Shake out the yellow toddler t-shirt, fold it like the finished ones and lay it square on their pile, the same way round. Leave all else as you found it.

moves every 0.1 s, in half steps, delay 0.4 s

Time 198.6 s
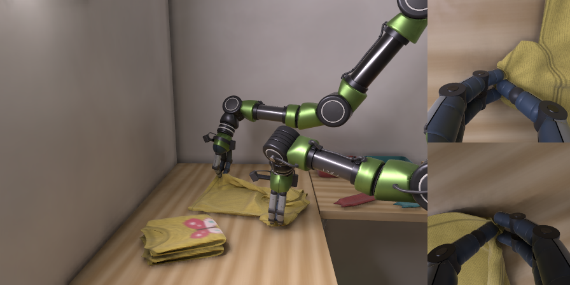C514 R504609578492598516552491585000t500491645i512503647m488504646e595550546 L540616492490599503531500595000t500506644i512497647m488497646e606566418

R485490476521490497500
R485496474521490495500
R486500472521490493500
R486504472521490491500
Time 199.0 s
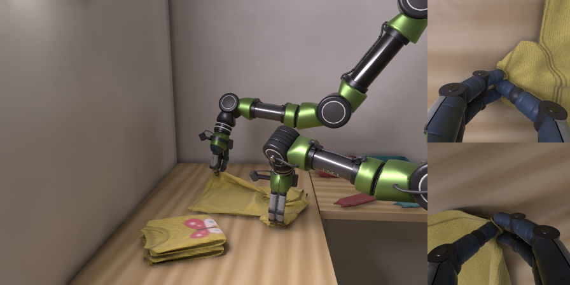C514 R501606575491596525546482587000t500491645i512503647m488504646e594550543 L540616492490599503531500595000t500506644i512497647m488497646e606566418

R486508472521490491500
R488510472519490490500
R489512474519490490500
R491514477517492490500
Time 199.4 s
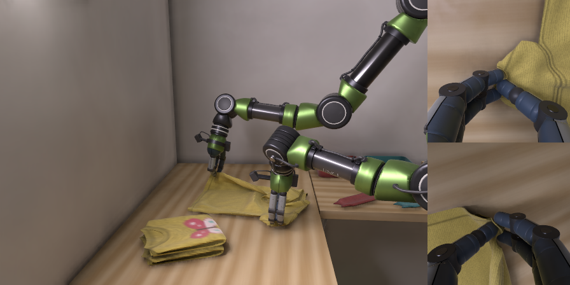C514 R499606572493593535541470587000t500491645i512503647m488504646e592550539 L540616492490599503531500595000t500506644i512497647m488497646e606566418

R493518479515494490500
R494522481515494490500
R496524485513496490500
R496522487512496489500
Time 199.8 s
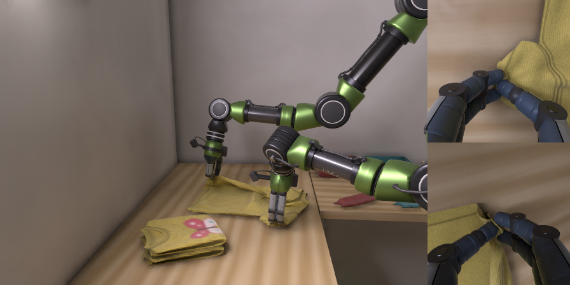C514 R497608568495589545534459585000t500491645i512503647m488504646e589549536 L540616491490599503531500595000t500506644i512497647m488497646e606566418

R497518492509498491500
hold
hold
R502500498 L502498498
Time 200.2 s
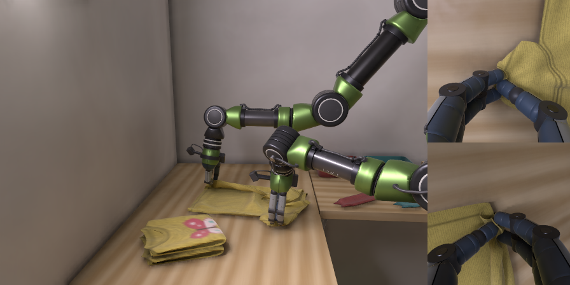C514 R495611565499585552529450582000t500491645i512503647m488504646e586547533 L540616491490599503531500595000t500506644i512497647m488497646e606566418

hold
hold
hold
hold
